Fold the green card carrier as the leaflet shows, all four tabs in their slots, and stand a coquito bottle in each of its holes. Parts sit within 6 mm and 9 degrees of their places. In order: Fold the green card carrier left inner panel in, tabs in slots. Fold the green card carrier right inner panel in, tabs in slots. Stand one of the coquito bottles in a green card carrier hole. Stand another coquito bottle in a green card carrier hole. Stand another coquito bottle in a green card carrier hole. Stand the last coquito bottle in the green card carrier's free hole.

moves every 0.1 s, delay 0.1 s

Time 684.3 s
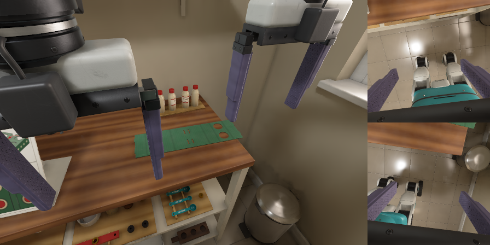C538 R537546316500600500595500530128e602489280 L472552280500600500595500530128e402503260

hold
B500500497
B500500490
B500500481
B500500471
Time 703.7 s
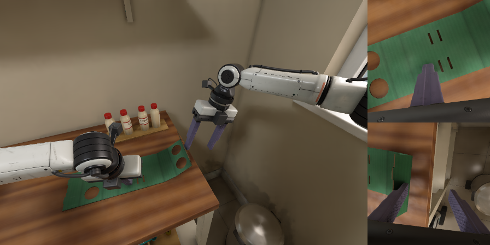C538 R510608351469595490590533529083e590540311 L455621325496593537599500511000e393541265

R470484491496500512500
R467486490496500512500
R466494490496500510500
R467502490497500507500
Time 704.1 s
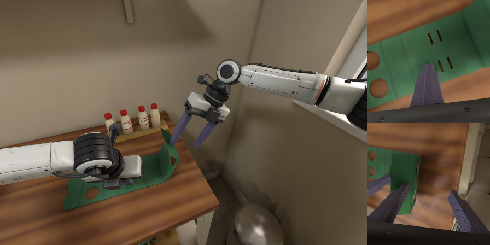C538 R497601346452587485582550527083e590542312 L455621325496593537599500511000e393542265

R468510491
R470517491e483504506
R474524493500500498500
R478526494501500496500
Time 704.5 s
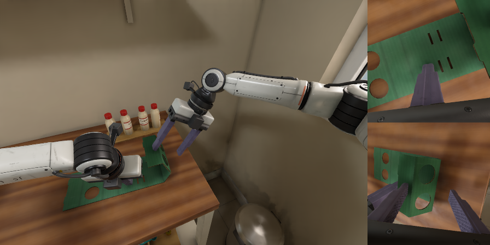C538 R483605342448584483580555526083e584544314 L455621325496593537599500511000e393541265

R481523495501500495500
R483516496501500496500
R489508499501500497500
R496503500
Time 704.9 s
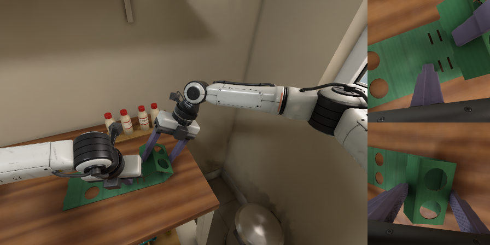C538 R475613339453587484583550527083e575546316 L455621325496593537599500511000e393541265

hold
R500501501500500500490
R500501501500500500490
R500501501500500500490
R500501501500500500490
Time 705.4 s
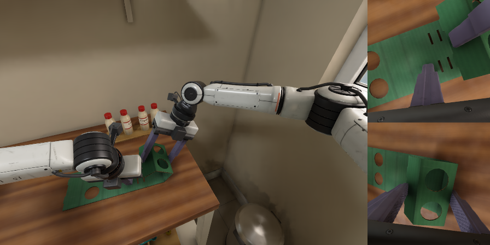C538 R475613339453587485583549527080e573546317 L455621325496593537599500511000e393541265

R500502501500500500490
hold
R499501501500500500497
hold
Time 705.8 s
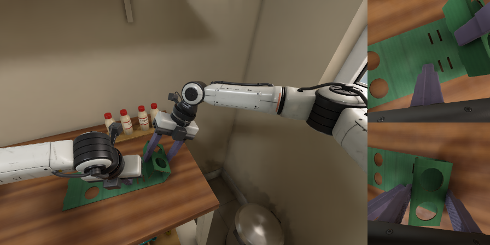C538 R475613339453587485583549527065e574546317 L455621325496593537599500511000e393541265

hold
hold
R496502499502500493500
R493503498504500486496
R491504498505500484509
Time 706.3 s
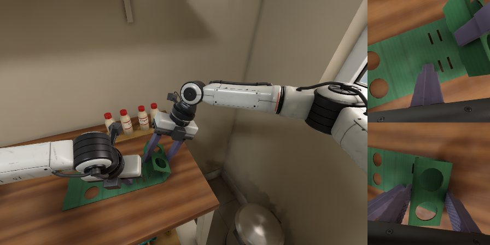C538 R475613339457589486585545527064e571545317 L454621325496593537599500511000e393541265

R492506498505500484490e463484504
R493507499505500485490e462485501
R493508499504500485509
R494509499505500485500
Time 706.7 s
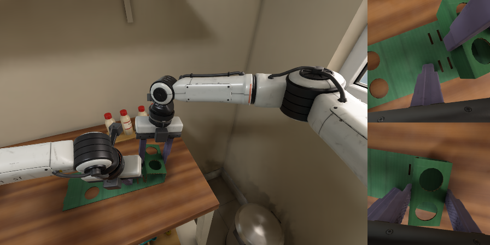C538 R472615338484599495594517530064e551537318 L455621325496593537599500511000e393541265

R494510499505500486500
R496507500503500491500
hold
hold
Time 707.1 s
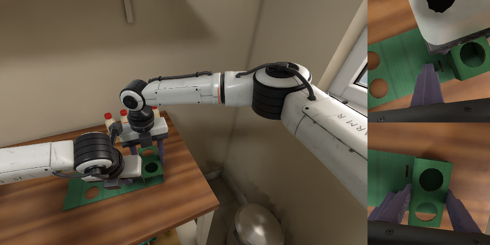C538 R471617338502600501595498531064e541536317 L455621325496593537599500511000e393541265

hold
hold
hold
R498505500
R498508500
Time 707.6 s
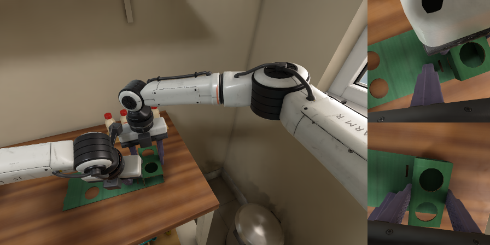C538 R471617338501600501595499531064e540536317 L455621325496593537599500511000e393541265

R498510500
R498510500
hold
hold
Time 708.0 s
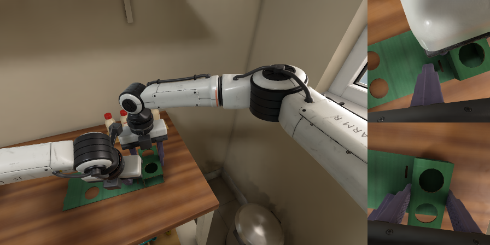C538 R470619338501600501595499531065e540537317 L455621325496593537599500511000e393542265

hold
R499503500 L500504499
R499501499499500501511 L500498499
R500500499 L500497499
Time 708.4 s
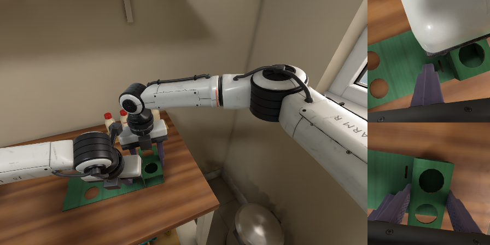C538 R471619337501600501595498531065e540537316 L455621325496593536599500511000e393541264

hold
R500500500
R500498500 L498498500
R500488500 L488490497
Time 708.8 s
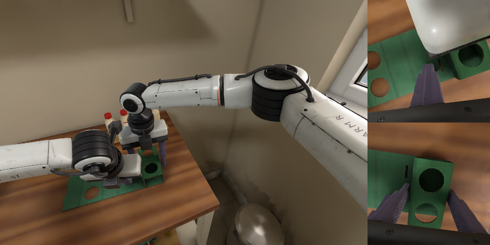C538 R471619337501600500595499531076e541537316 L455620324496593536599500510000e393541264

R498477500500499500500 L476481493499499500500
R491472497503495502500 L465482491496498499500
R485473495505491503460e497483498 L459488492493496498500
R480482494507489503460e492486497 L455495493491495498500
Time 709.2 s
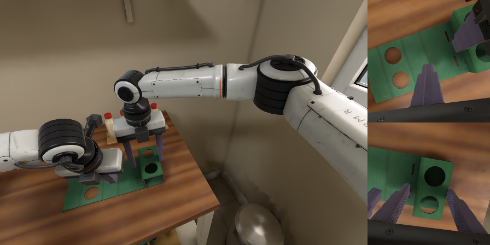C538 R468609336498600503593500536076e542533316 L443613322497595532599499513000e386537258

R478493493507488503460e490493497 L455498493490494498500
R477498492507487504460e493497498 L455499493489494498500
R476499493508487505460e494497498 L455499494489494498500
R476501492508487506464 L455499494489494498500
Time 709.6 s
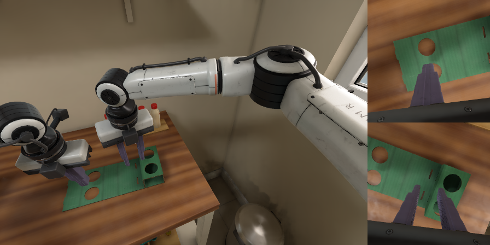C538 R458605333492599513585500552036e538529315 L423612319498599517598498521000e379536249

R476503492507486506500 L456501493489494498500
R476505493506486506500 L463507495491495499500
R476507493506487506500 L473514496493496500500
R476507492506487507500 L486517498
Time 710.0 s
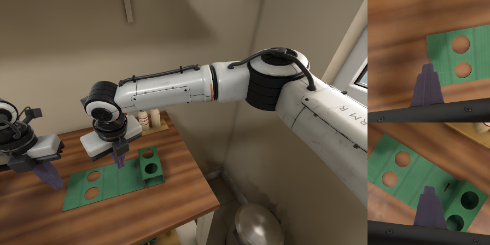C538 R448607330480596521572501569000e536529315 L405614316500600502596499529000e377536246

R476508492506487507500 L496516500499499500500
R475509492506487507500e495507499 L500510500
R474511492505487507500e492506498
R474514494504489506500e492513498
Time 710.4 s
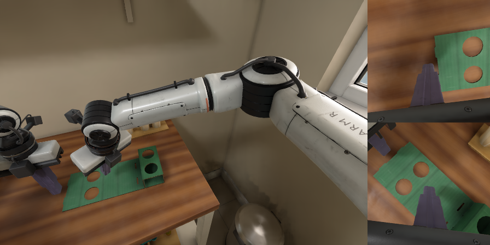C538 R437610326466591524557500582000e534533314 L403619316500600500595500531000e377539247

R475517497504491505500e491515497
R480516498503493504500
R486512499502496503500
R492506500
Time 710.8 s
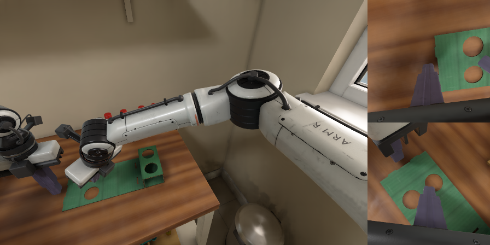C538 R427617325457587523546499589000e529538313 L403619316500600500595500531000e377539246

hold
hold
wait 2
R501503500 L501504500
R501507499 L502507500
